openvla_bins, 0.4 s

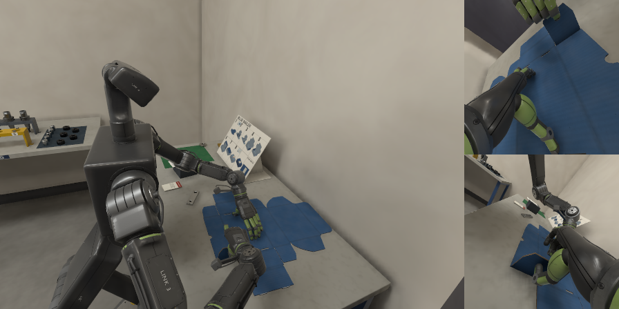R -17 336 908, -20 56 80, -21 -82 52, 29, tips 15 17 107, 16 78 107, 6 44 75, -10 40 66, -21 39 60. L 47 323 1076, -3 89 45, -47 -41 78, 96, tips 15 37 106, 21 -130 107, 4 -132 107, -13 -131 105, -30 -124 85. Base. Camera 1569, 5 -89 -45

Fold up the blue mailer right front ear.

127 125 146 96 170 142 79 128 128 128 128 128 128 128 128 128 128 128 128 128 128 128 128 128 128 128 128 128 255 129 127 127 128 128 128 128 128 128 128 128 128 128 128 128 128 128 128
